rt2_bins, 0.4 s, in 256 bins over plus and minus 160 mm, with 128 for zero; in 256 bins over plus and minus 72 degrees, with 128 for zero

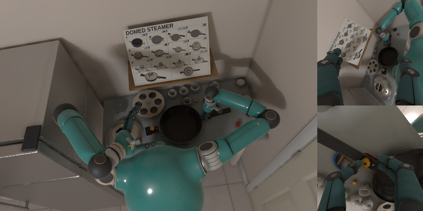R 360 -318 957, -2 0 -100, -67 75 2, 36, tips 0 -27 146, 12 26 146, -12 26 147. L 103 10 1434, 70 -55 -45, -67 -29 -68, 126, tips 0 75 145, 12 -74 147, -12 -74 147. Base. Camera -279 -93 2178, 53 5 -85, -11 -99 -12

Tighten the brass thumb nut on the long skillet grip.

0 136 125 128 129 127 206 182 128 128 128 128 128 128 128 128 128 128 128 128 128 128 128 0 128 128 128 128 128 128 128 128 128 128 128 128
